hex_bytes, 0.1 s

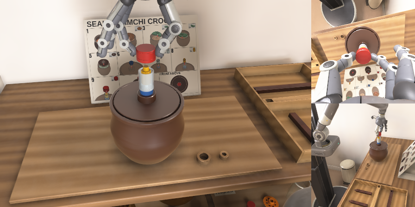R -21 253 537, -3 99 -13, -99 -1 11, 37, tips 0 -31 175, 30 94 176, 0 30 177, -30 94 176. Base. Camera 1444, 0 61 79, 100 0 0

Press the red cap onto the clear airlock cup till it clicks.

8057FF80B800800800D9C800800800800800800800800800800800800800800800
